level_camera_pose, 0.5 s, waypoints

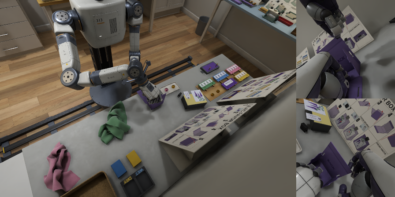R 93 705 461, 1 100 -1, 87 -1 -50, 24, tips 17 19 106, 16 74 107, 6 43 74, -10 40 66, -21 39 60. L 107 792 510, 42 78 -46, -53 62 57, 0, tips 21 -44 80, 17 -49 125, 6 -43 74, -10 -40 66, -23 -39 60. Base. Camera 802, 9 83 55, 99 -11 0
R523676365501600499587499450024t500500500i500500500m500500500r500500500l500500500 L527698377542578454447562557000t500500500i500500500m500500500r500500500l500500500 B500500500

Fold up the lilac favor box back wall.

R520677370500600499587500451024 L527700377541579455446561558000i500503499l501500501
